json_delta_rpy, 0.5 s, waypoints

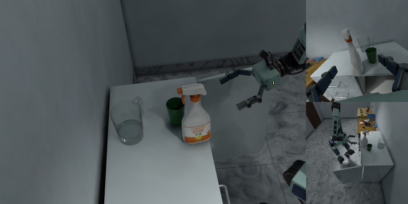R 414 80 901, 48 83 -27, 86 -50 -1, 138. Camera -123 882 1798, 56 -46 -69, -72 -69 -12

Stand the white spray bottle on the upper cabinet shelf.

{"arm": {"position": {"x": 20.1, "y": 39.9, "z": -39.2}, "rotation": {"roll": -5.3, "pitch": 3.7, "yaw": -1.2}}}
